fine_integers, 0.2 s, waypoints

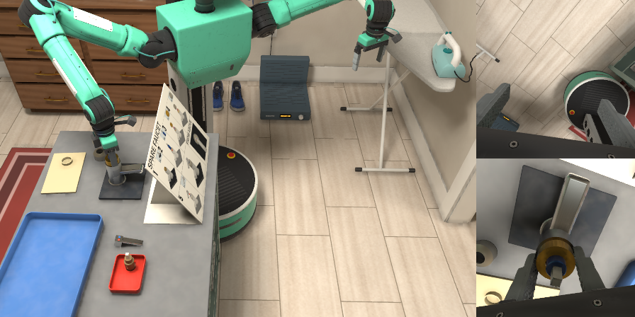R 381 -513 121, 0 0 -100, 100 -4 0, 44. L 510 468 266, 0 0 -100, 0 -100 0, 110. Base. Camera 1519 -688 1187, -61 36 -70, 50 87 1
38136,-51255,12141,-22677,-21735,-33,4367,50991,46823,26626,-31391,-20,1,11000,0,0,0

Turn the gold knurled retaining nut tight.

38213,-51140,12022,-24408,-19773,-17,3381,51017,46852,26609,-31395,-20,8,11000,0,0,2
